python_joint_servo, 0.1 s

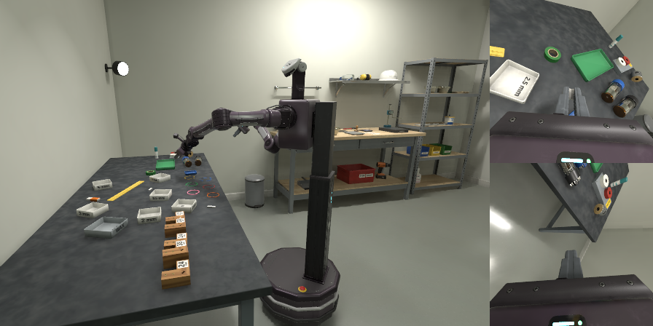R joints 39 -11 39 98 -47 -91 100, 652 -335 1047, 68 10 -73, 73 -4 68, 0. L joints 93 48 -112 80 -18 -11 -47, 751 243 985, 79 -20 -58, 5 -92 39, 9. Torso joints 744. Base. Camera -381 1507 1359, 44 -86 -25, -89 -46 0
right.servo_j([0.678, -0.187, 0.677, 1.703, -0.824, -1.595, 1.738])
right.gripper.move(0.000)
left.servo_j([1.616, 0.841, -1.951, 1.388, -0.319, -0.194, -0.814])
left.gripper.move(0.009)
torso.move(0.744)
base.move(0.000, 0.000, 0.000)

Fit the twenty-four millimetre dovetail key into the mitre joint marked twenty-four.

right.servo_j([0.675, -0.189, 0.674, 1.708, -0.824, -1.596, 1.740])
left.servo_j([1.616, 0.846, -1.952, 1.392, -0.317, -0.192, -0.815])
left.gripper.move(0.000)
base.move(-0.014, 0.037, 0.055)
